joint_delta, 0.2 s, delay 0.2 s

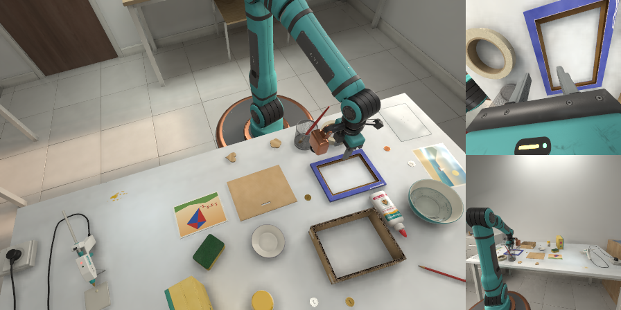R joints -29 -10 125 0 66 106, 463 221 71, -1 0 -100, 98 22 -1, 52. Base. Camera 998 -122 890, -56 -5 -82, 5 99 -10

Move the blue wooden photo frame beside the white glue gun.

R502519540498437499500 B500500500
